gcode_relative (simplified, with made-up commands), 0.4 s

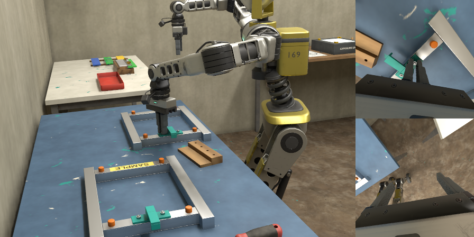R 403 -405 228, 0 0 -100, 0 -100 0, 110. L 415 273 50, 0 0 -100, 75 -66 0, 9. Base. Camera 221 1638 533, 10 -95 -31, -100 -9 -5

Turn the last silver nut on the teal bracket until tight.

T2 G91 G1 X0.0 Y0.0 Z0.0 A0.0 B0.0 C-47.0 S0.0
